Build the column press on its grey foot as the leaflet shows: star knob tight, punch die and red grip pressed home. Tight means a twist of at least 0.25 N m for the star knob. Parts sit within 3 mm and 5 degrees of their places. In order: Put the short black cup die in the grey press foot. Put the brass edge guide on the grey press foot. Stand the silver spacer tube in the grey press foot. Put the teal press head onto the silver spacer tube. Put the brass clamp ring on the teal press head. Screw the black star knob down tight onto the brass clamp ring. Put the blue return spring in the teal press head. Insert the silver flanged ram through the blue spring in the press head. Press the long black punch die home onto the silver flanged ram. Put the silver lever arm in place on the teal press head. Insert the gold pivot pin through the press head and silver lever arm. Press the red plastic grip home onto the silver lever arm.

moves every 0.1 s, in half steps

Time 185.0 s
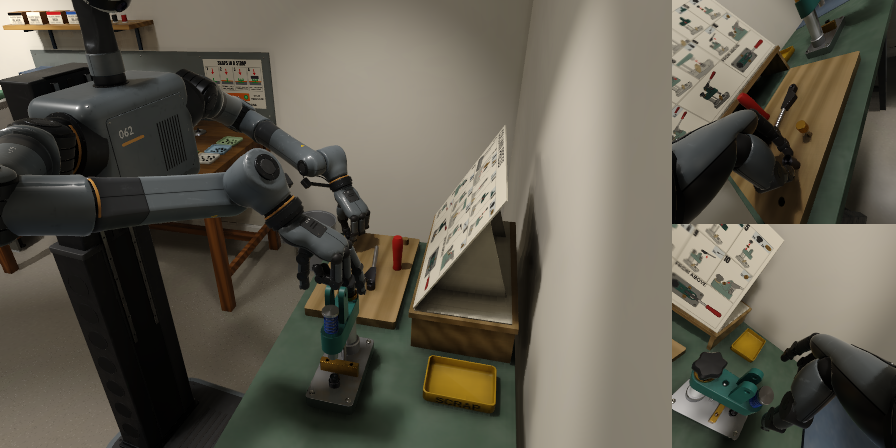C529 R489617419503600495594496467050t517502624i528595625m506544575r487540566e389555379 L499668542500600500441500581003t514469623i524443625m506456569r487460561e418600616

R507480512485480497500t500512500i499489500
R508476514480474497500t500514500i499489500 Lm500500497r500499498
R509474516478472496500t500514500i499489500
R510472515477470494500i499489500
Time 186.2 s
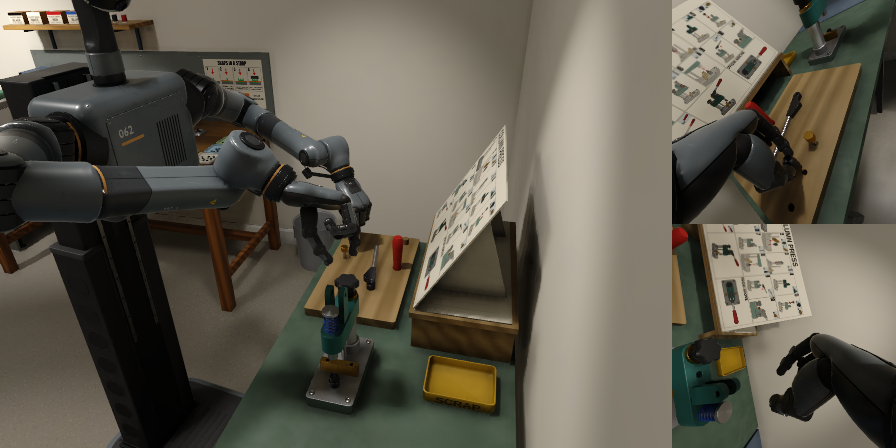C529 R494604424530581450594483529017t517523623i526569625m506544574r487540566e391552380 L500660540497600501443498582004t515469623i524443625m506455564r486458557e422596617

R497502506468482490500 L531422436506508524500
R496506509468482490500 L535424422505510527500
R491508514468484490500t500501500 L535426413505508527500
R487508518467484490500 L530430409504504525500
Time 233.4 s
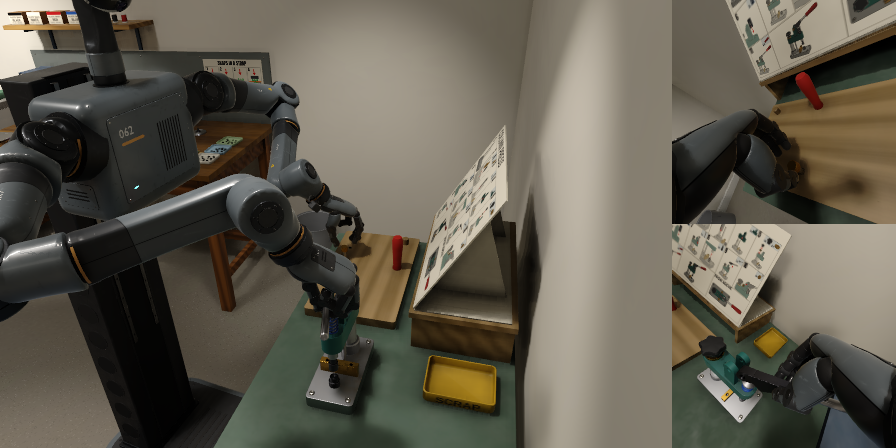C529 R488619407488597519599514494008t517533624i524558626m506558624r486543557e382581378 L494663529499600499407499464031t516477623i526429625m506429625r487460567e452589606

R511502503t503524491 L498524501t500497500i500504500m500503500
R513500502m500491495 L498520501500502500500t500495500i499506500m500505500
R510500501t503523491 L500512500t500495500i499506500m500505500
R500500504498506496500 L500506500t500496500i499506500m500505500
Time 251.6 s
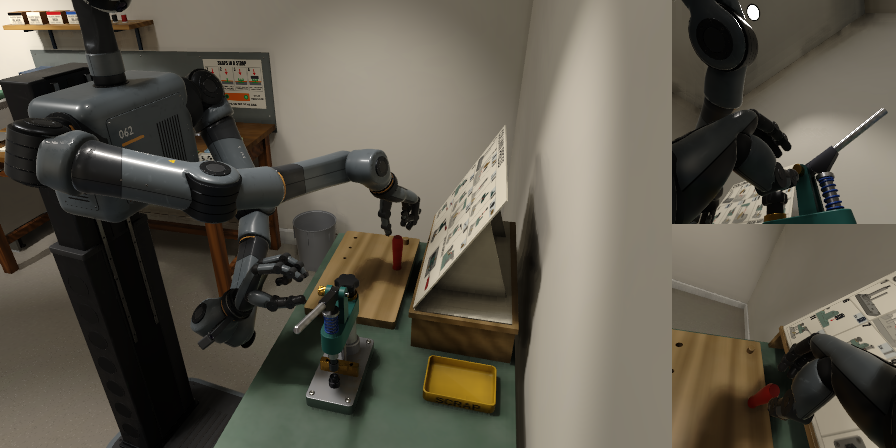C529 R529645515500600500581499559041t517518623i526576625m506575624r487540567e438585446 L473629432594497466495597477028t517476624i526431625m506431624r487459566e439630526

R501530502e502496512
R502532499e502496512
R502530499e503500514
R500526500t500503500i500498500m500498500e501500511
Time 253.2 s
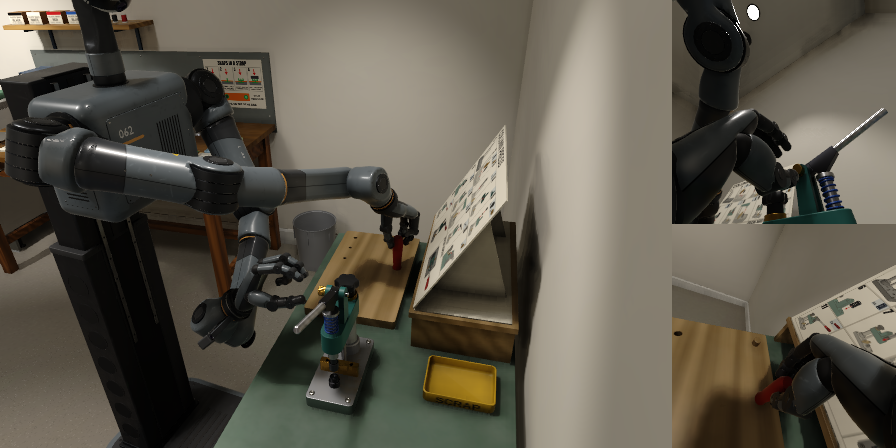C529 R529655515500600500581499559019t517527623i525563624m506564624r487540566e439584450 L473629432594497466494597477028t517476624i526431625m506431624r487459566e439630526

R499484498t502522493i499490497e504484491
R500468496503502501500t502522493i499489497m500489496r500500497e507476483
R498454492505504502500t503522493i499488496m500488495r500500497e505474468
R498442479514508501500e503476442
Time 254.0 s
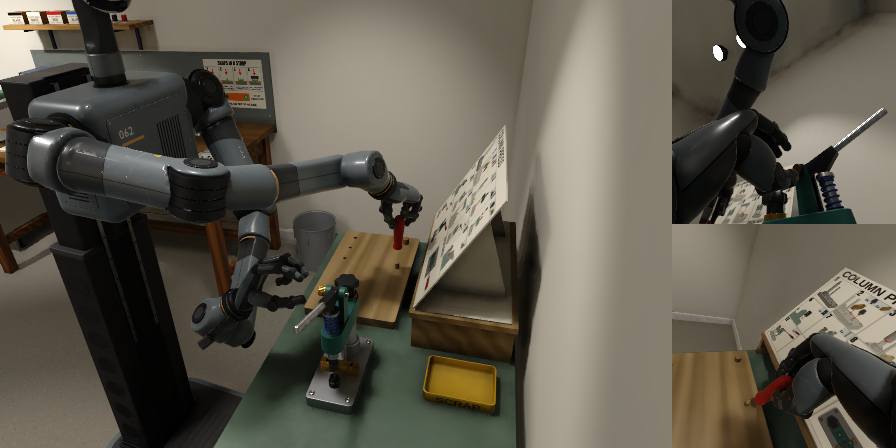C529 R529636507502598519587490548017t516529623i525562624m506563624r487541560e437577427 L473629432594497466494597477028t517476624i526431625m506431624r487459566e440631526

R495442439534520500500r500501498
R494446438532520501500i499485494m500485493r500501498
R495448437532520501500e459508431
R494450435534522500500e456510435
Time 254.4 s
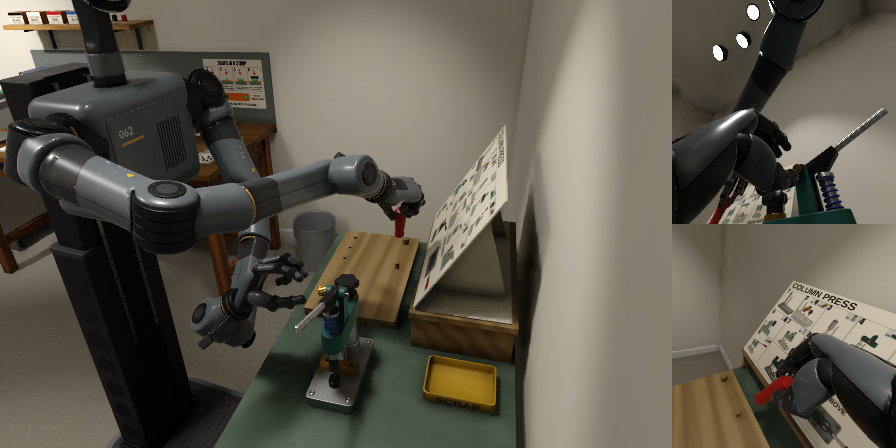C529 R527622492508589544594478527017t516529623i525562624m506563625r487542557e429579410 L473629432594497466494597477028t517476624i526431625m506431624r487459566e439630526

R494452433534522500500e452516440
R493454431532520501500e451522447
R493454431532520501500e453522455
R492458430530522502500e448524458
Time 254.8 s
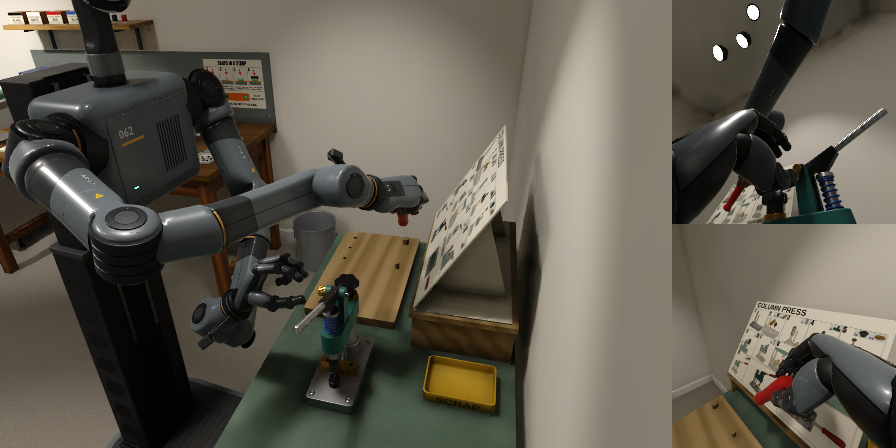C529 R526612478517576563596474506017t516529623i525562624m506563624r486542556e418583398 L473629432594497466494597477028t517476624i526431625m506431624r487459566e439630526

R491458428530524502500e448524462
R489460424531524504500
R489462420531522504500
R487464416531522504500
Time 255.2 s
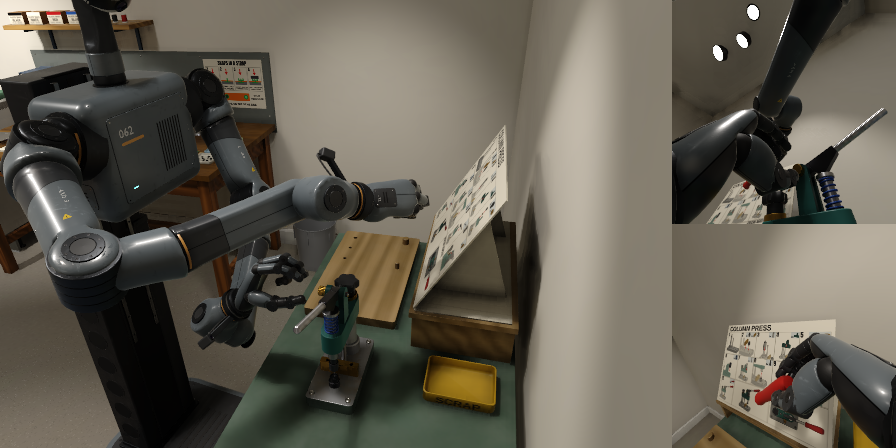C529 R524602462527560575596477483017t516529623i525562624m506563624r486542556e407588390 L473629432594497466494597477028t517476624i526431625m506431624r487459566e439630526

R483464414532522505500
R479464409532520505500
R475464402531520506500
R469466401530518509500e436474466
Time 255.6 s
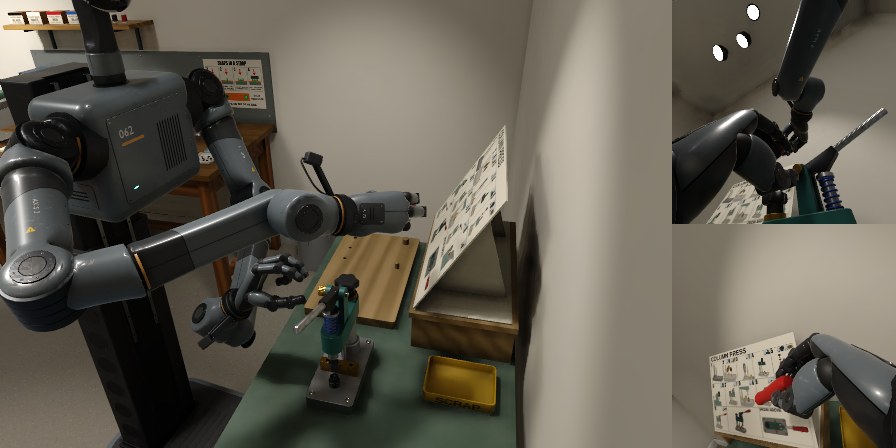C529 R520594442538543582592487464017t516529623i525562624m506563624r486542556e394589384 L473629432594497466494597477028t517476624i526431625m506431624r487459566e439630526

R466466403530514509500e436458466
R463464402529512507500e437442468
R460468401524510507500e436440473
R456470401523506508500e436458482
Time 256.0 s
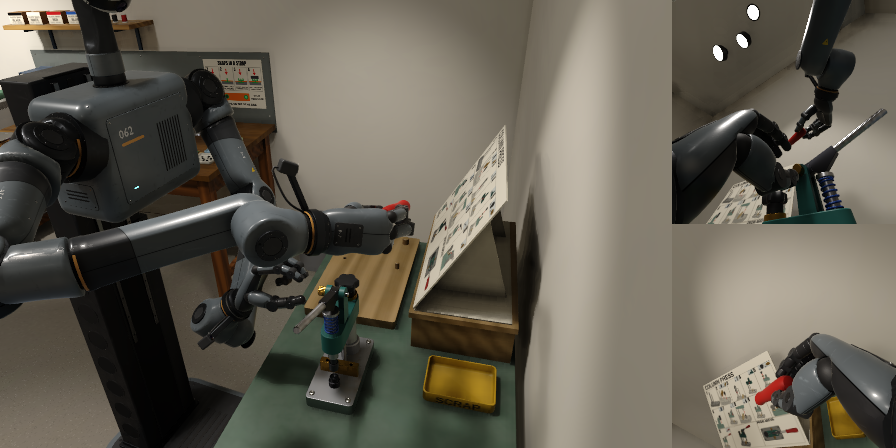C529 R512586420545527585588501453017t516529623i525562624m506563624r486542556e380579377 L473629432594497466494597477028t517476624i526431625m506431624r487459566e439630526

R451474404521504509500
R447478406518502508500
R444486405516498509500
R441494407513496511500
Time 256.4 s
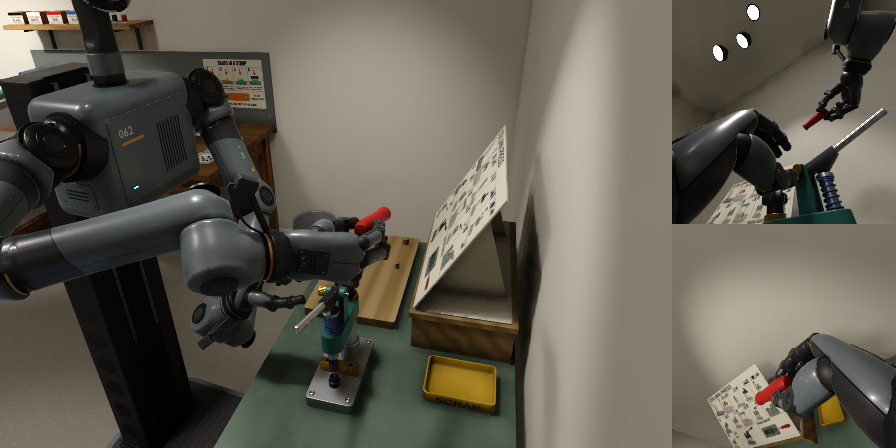C529 R500581399545518587587514452017t516529623i525562624m506563624r486542556e368578376 L473629432594497466494597477028t517476624i526431625m506431624r487459566e439630526

R439504408509496513500
R438518411505494513500
R439530412501492515500t505530489i499486495r500501500e480500501
R439542417498492517500e487496500
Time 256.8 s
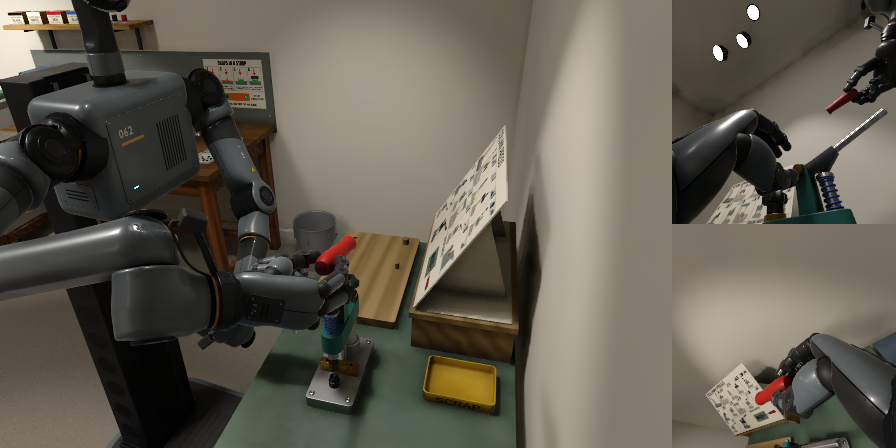C529 R487584380540518590586524456017t516529623i525562624m506563624r486543556e361579377 L473629432594497466494597477028t517476624i526431625m506431624r487459566e439630526

R441550420494492519500e491496500
R442564431493492520500
R448566442493492520500
R460564463494494519500
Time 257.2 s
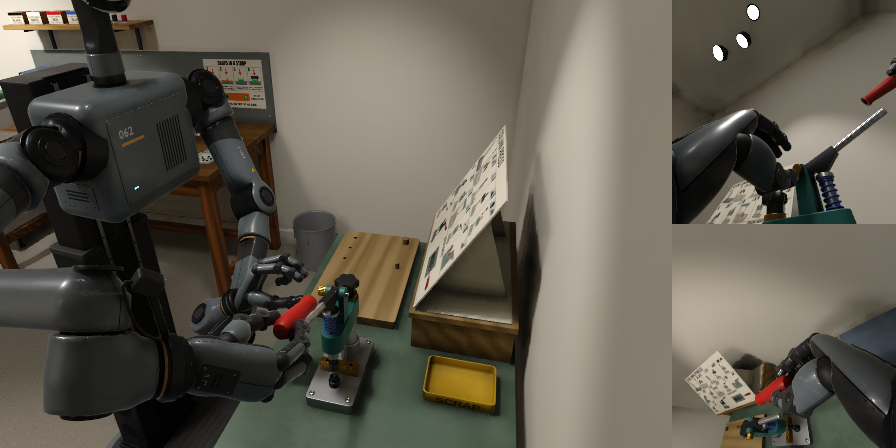C529 R476595366534526590585533459017t517529623i525562624m506563624r486543556e359579377 L473629432594497466494597477028t517476624i526431625m506431624r487459566e439631526

R472556486495496516500
R486538503
R496518509498500505500
R500506509
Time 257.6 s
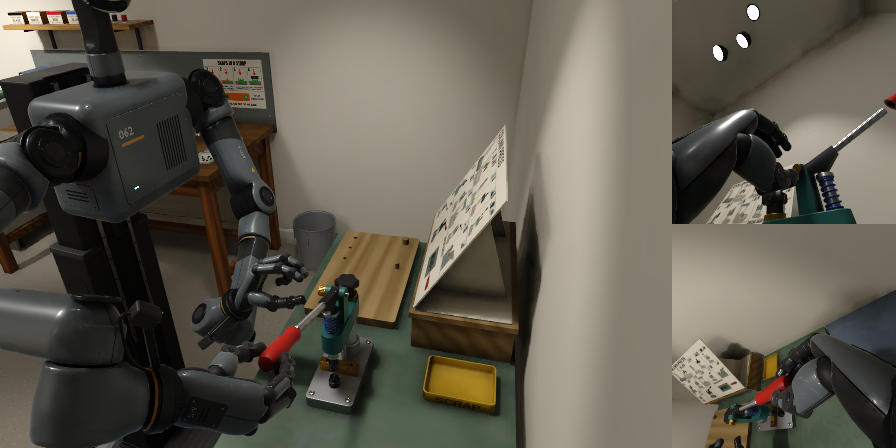C529 R470605364529531590582540460017t517529623i525562624m506563624r486543556e358580377 L473629432594497466494597477028t517476624i526431625m506431624r487459566e439631526

R502502504
hold
hold
hold
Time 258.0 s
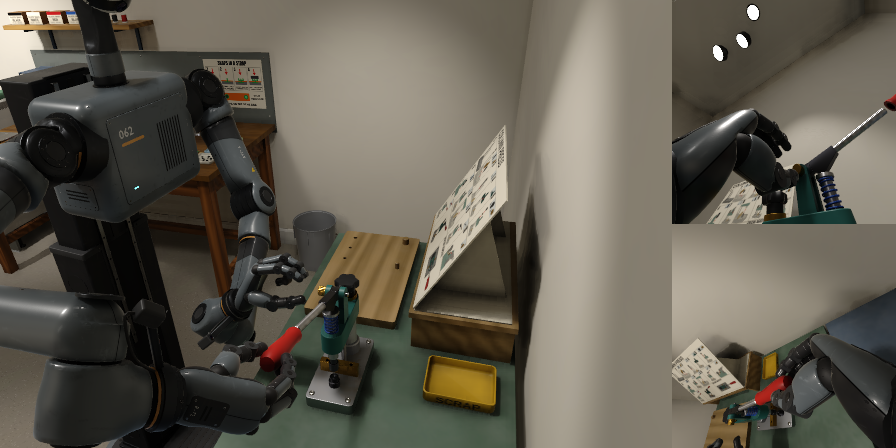C529 R471605364529532590582540459017t517529623i525562624m506563624r486543556e358580377 L473629432594497466494597477028t517476624i526431625m506431624r487459566e439631526

R498500505499502498500
R498500508
R498502513496504497500
R500502516495506496500
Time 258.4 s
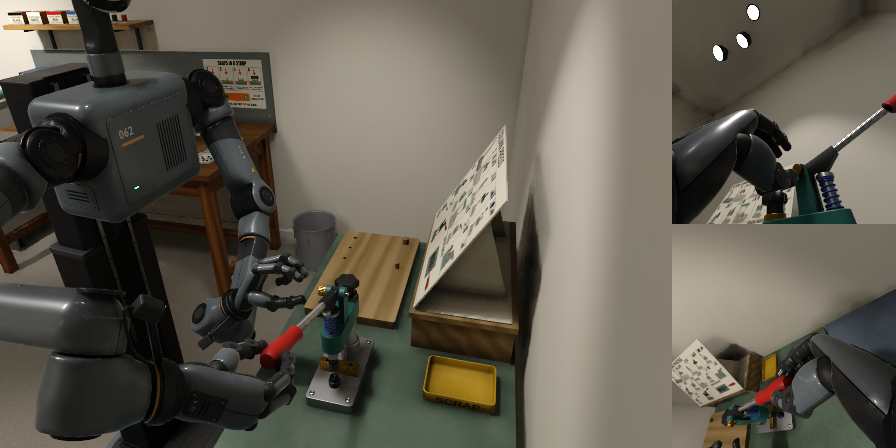C529 R471606366532533589582538457017t517529623i525562624m506563624r486543556e356579377 L473629432594497466494597477028t517476624i526431625m506431624r487459566e439630526

R501504518
R502504517
R502504512
R504504507
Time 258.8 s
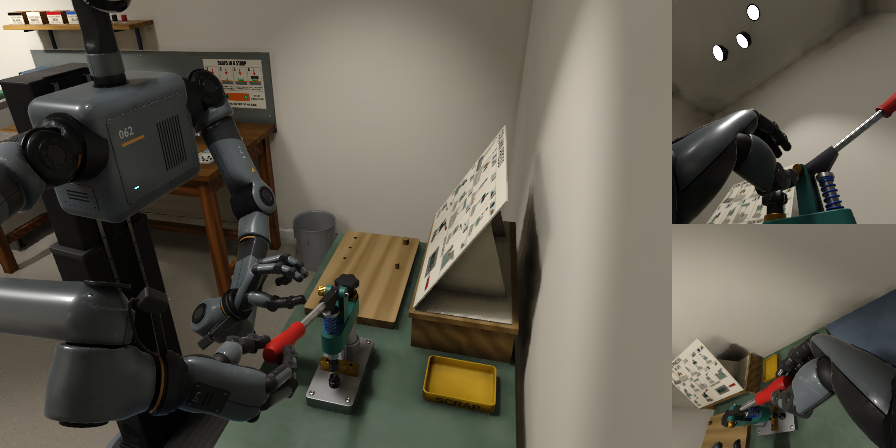C529 R471607369533533588582537456017t517529623i525562624m506563624r486543556e354578377 L473629432594497466494597477028t517476624i526431625m506431624r487459566e439631526

hold
hold
R498498501
hold
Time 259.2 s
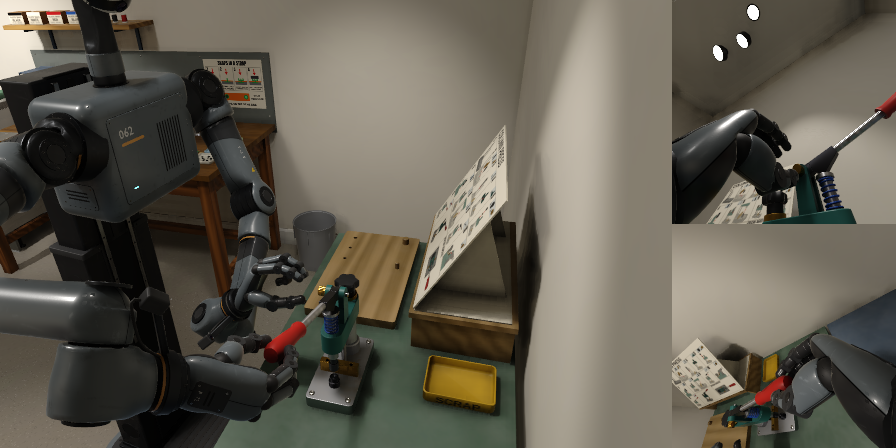C529 R471607369533533588582537456017t517529623i525562624m506563624r486543556e354578377 L473629432594497466494597477028t517476624i526431625m506431624r487459566e439631526

hold
R503502505
R507504512
R511508524
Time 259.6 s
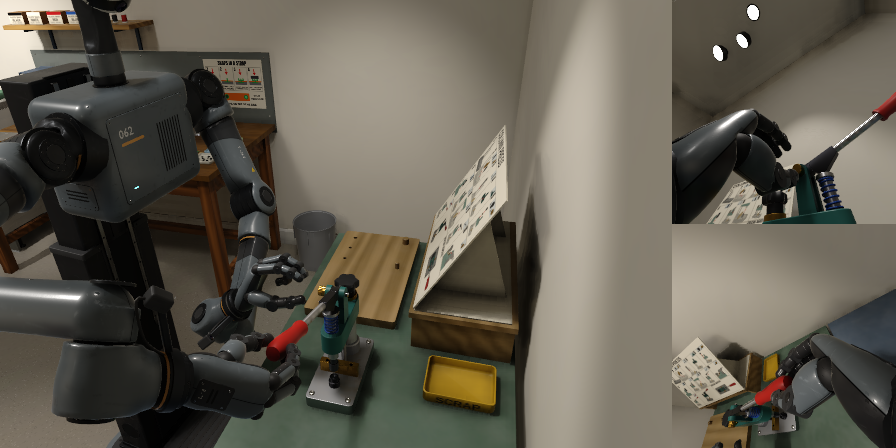C529 R472608371533533588582537456017t517529623i525562624m506563624r486543556e354579377 L473629432594497466494597477028t517476624i526431625m506431624r487459566e439631526

R514510531
R514512534
R513510529e502494499
R508508523e502494499
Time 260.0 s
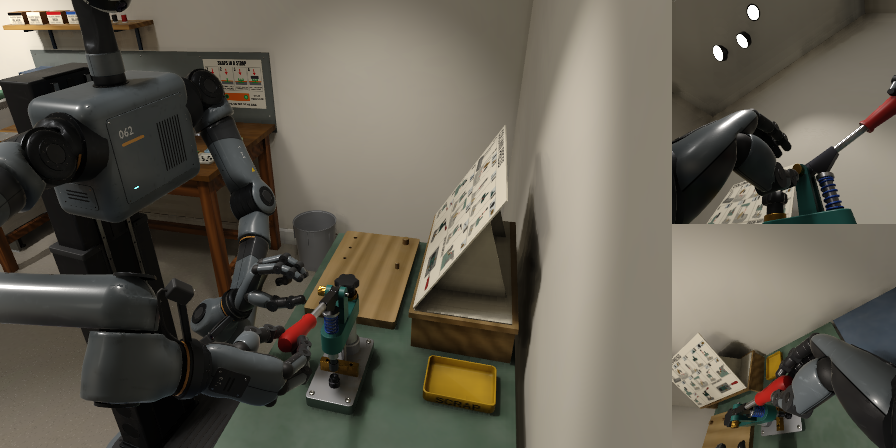C529 R475610377533533588582537456017t517529623i525562624m506563624r486543556e354579377 L473629432594497466495597477028t517476624i526431625m506431624r487459566e439630526

R506504515
R504504512
R502502508
R502502508498500501500
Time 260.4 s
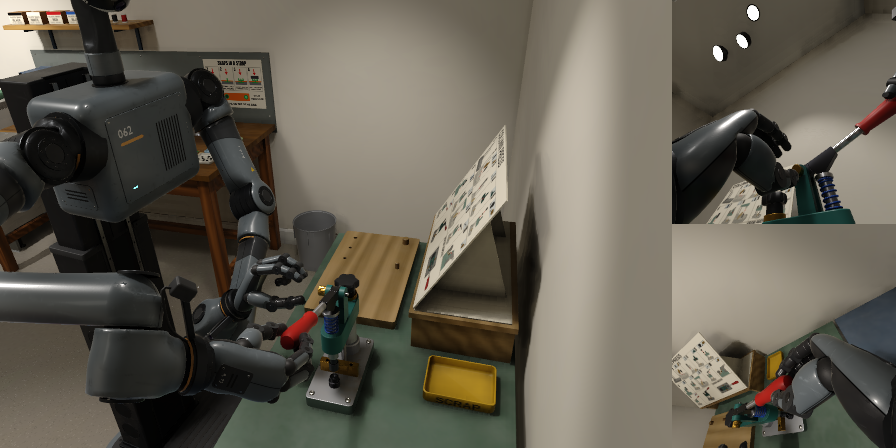C529 R475610379533533588582537456017t517529623i525562624m506563624r486543556e354579377 L472629432594497466495597477028t517476624i526431625m506431624r487459566e439630526

hold
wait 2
R500502504
R499502503
R500500500
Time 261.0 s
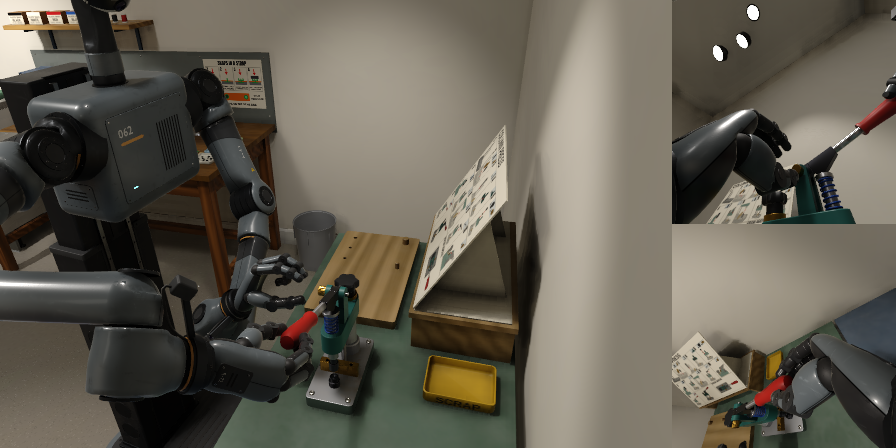C529 R475610379533534588582537456017t517529623i525562624m506563624r486543556e354578377 L473629432594497466495597477028t517476624i526431625m506431624r487459566e439630526

R498500496
R500498496
R499498494
hold
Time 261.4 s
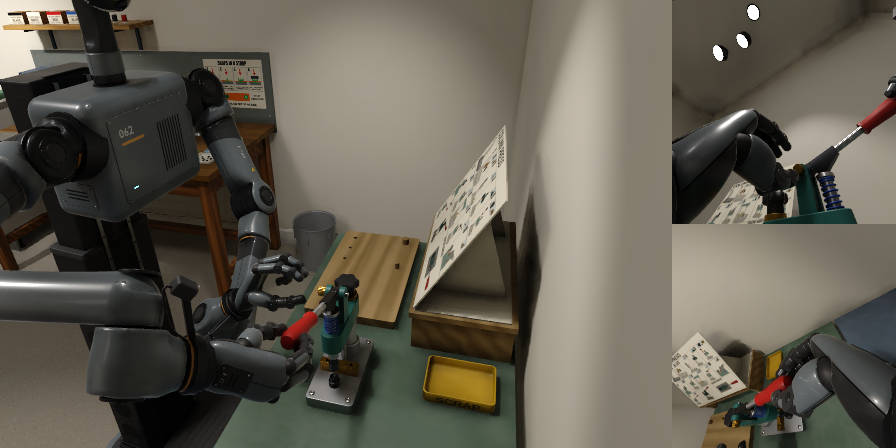C529 R475610378532534588582537456017t517529623i525562624m506563624r486543556e355578377 L473629433594497467494597477028t517476624i526431625m506431624r487459566e439630526

hold
R499500498t503522492i499489496m500488495
Rt501508498i500496499m500496498
R498500501t500499500i500501500m500501500
Rt500499500i500501500m500501500
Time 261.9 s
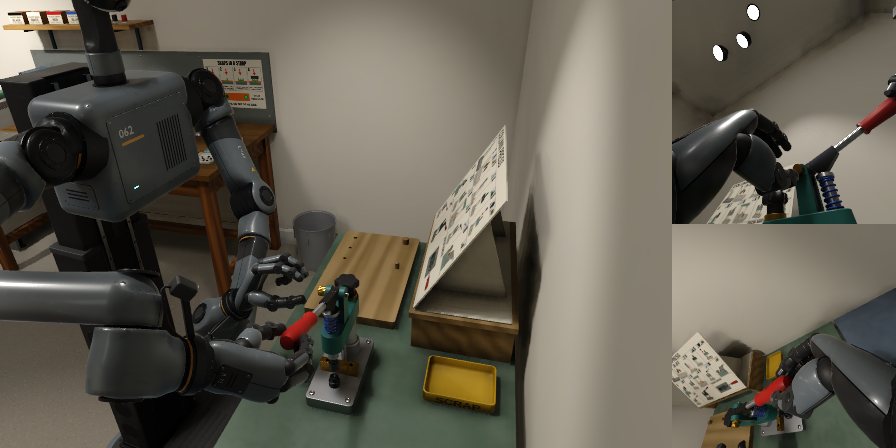C529 R475610378533534588582537456021t517527623i525564625m506565625r486543556e354578377 L473629432594497466494597477028t517476624i526431625m506431624r487459566e439630526

R500500500t500499500i500502500m500502500
Rt500498500i500502500m500502500
Rt500495500i501506500m500505500r500499502
Rt500490500i501511500m500511500r500499505
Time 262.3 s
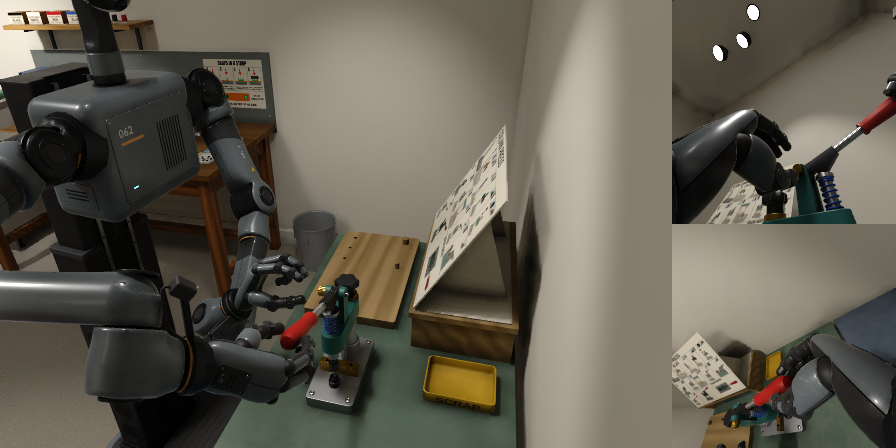C529 R475610378533534588581537455028t517523624i525568625m506568625r486543557e354578377 L473629432594497466494597477028t517476624i526431625m506431624r487459566e439630526

Rt500488500i501513500m500513500r500499505
R501500502r500499505
Rt500496500r500499505
Ri500502500r500499504
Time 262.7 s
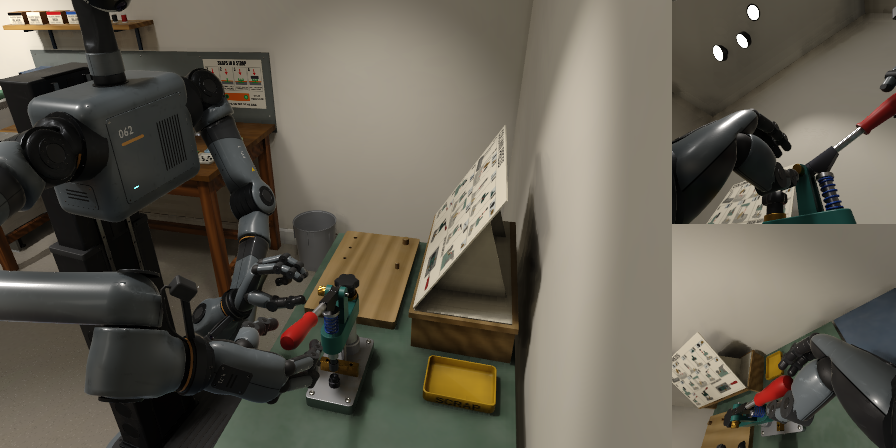C529 R475610378533534588581537455049t517514624i526579625m506580625r487541563e354578377 L473629432594497466494597477028t517476624i526431625m506431624r487459566e439630526

Rr500499503
R499498498 L493500504
R498498496 L483500507
R494494489 L470500512
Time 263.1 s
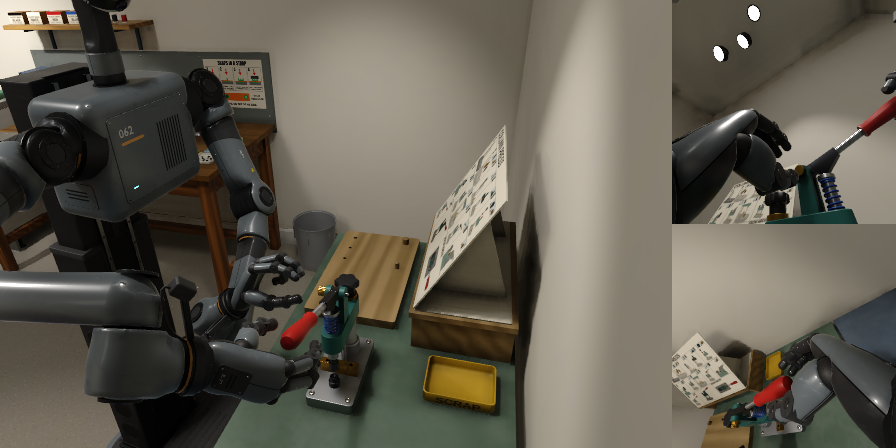C529 R475610378533534588582537455050t517514624i527580625m506580625r487540566e354578377 L471629433594497466494597477028t517476624i526431625m506431624r487459566e439631527

R491492480t500498500i500502500m500502500 L458502516
R486486466t500492500i501508500m500508500 L449502519
R483482455t500490500i501510500m500510500 L446502518
R479478443 L449500519e475514513
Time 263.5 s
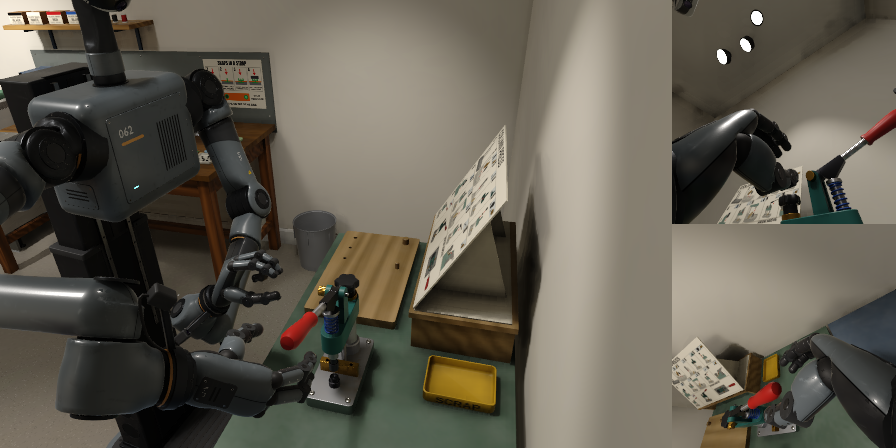C529 R472607371533534588581537455063t517507624i527587625m506587625r487540566e354578377 L461629437594498466494597477028t517476624i526431625m506431624r487459566e436633529

R479476439 L453502518e469518514
R481478444 L466502514e476512511
R484482454 L479500507e487506505
R489486467 L490500503
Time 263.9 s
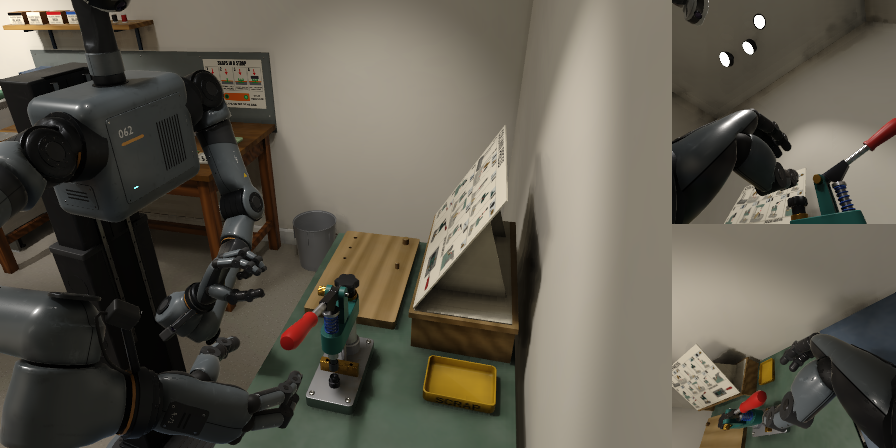C529 R468603358533534588581537455070t517503624i528590625m506590625r487540566e356578377 L452630440594497466494597477028t517476624i526431625m506431624r487459566e431635532

R494492480
R497496490
hold
hold
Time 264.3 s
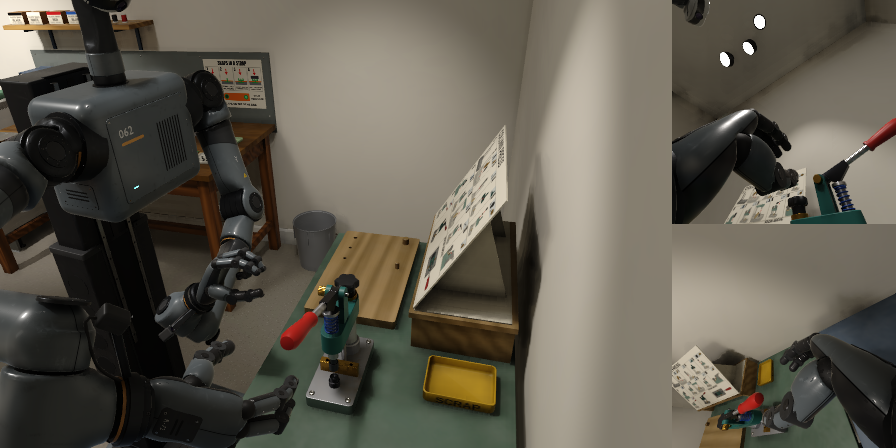C529 R467602356533534588581537456070t517503624i528590625m506590625r487540566e357578377 L452630440594497466494597477028t517476624i526431625m506431624r487459566e431636532

hold
hold
hold
hold
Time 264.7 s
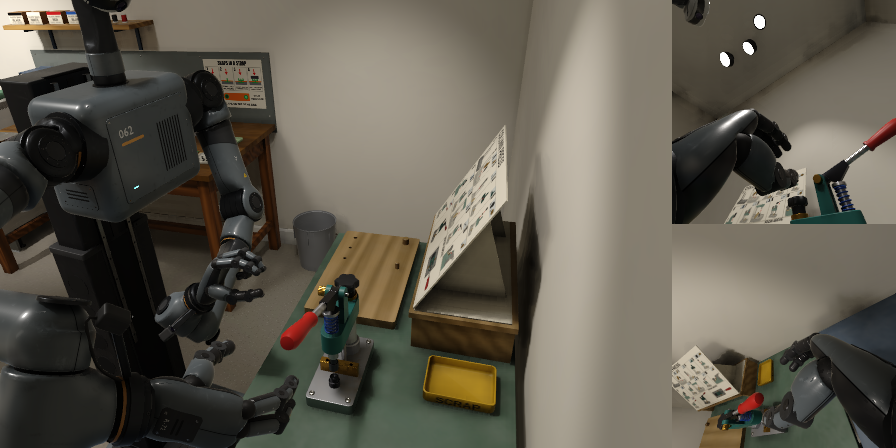C529 R467602356533534588581537455070t517503624i528590625m506590625r487540566e357578377 L452630440594497466494597477028t517476624i526431625m506431624r487459566e431636532

hold
hold
hold
hold
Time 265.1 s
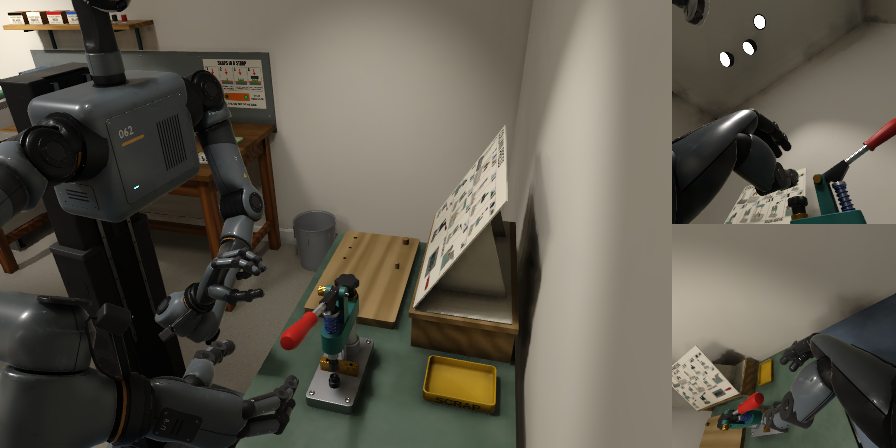C529 R467602356533534588581537455070t517503624i528590625m506590625r487540566e357578377 L452630440594497466494597477028t517476624i526431625m506431624r487459566e431636532

done
